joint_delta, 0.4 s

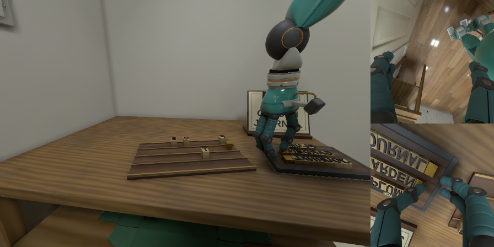R joints 18 135 -41 133 99 -38 -35, 255 -476 39, -4 -12 -99, 43 89 -13, 26, tips 0 -22 145, 12 21 147, -12 21 147. L joints -42 95 105 140 -47 109 -64, 193 340 274, 1 0 -100, -50 -87 -1, 126, tips 0 75 145, 12 -74 147, -12 -74 147. Torso joints 435. Base. Head -46 16. Camera 168 -66 199, 67 -69 -27, -72 -70 0

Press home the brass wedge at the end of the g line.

R479471507489467504520501t500499501i500500500m500499500 L500507503499502500506500 B500500500
